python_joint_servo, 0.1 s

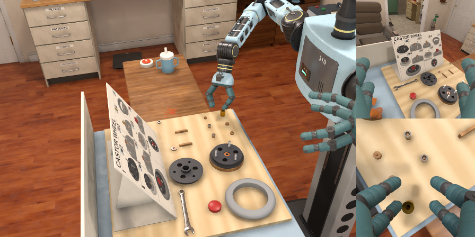R joints 69 97 -95 137 83 -42 70, 353 -243 80, 28 43 -86, 84 -54 0, 36, tips 19 -26 131, 19 26 131, -19 27 131, -19 -27 131. L joints -4 48 72 134 -68 90 -90, 333 344 446, 78 -56 -27, -55 -83 11, 112, tips 19 66 131, 19 -66 131, -19 -66 131, -19 66 131. Torso joints 741. Base. Camera 721 883 942, -14 -78 -62, -98 21 -4
right.servo_j([1.199, 1.685, -1.651, 2.390, 1.442, -0.726, 1.227])
right.gripper.move(0.036)
right.move_thumb(0.019, -0.026, 0.131)
right.move_index(0.019, 0.026, 0.131)
right.move_middle(-0.019, 0.027, 0.131)
right.move_ring(-0.019, -0.027, 0.131)
left.servo_j([-0.066, 0.837, 1.261, 2.342, -1.185, 1.579, -1.573])
left.gripper.move(0.112)
left.move_thumb(0.019, 0.066, 0.131)
left.move_index(0.019, -0.066, 0.131)
left.move_middle(-0.019, -0.066, 0.131)
left.move_ring(-0.019, 0.066, 0.131)
torso.move(0.741)
base.move(0.000, 0.000, 0.000)

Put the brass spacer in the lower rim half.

right.servo_j([1.181, 1.742, -1.658, 2.441, 1.421, -0.702, 1.234])
right.gripper.move(0.024)
right.move_thumb(0.019, -0.020, 0.130)
right.move_index(0.019, 0.016, 0.129)
right.move_middle(-0.019, 0.018, 0.129)
right.move_ring(-0.019, -0.017, 0.129)
left.servo_j([-0.066, 0.838, 1.260, 2.342, -1.186, 1.578, -1.572])
